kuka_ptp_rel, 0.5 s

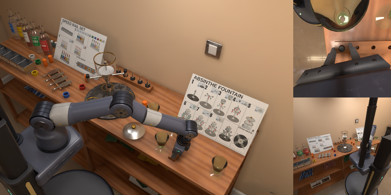R joints 57 80 32 5 82 17, 403 -495 39, -7 25 -97, 97 25 0, 42. Torso joints 539. Base. Camera -373 -870 1290, 58 41 -71, 58 -82 0

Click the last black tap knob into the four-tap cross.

PTP_REL {A1 0.00, A2 0.15, A3 -0.20, A4 0.00, A5 0.18, A6 0.01}
GRIP(2.1)
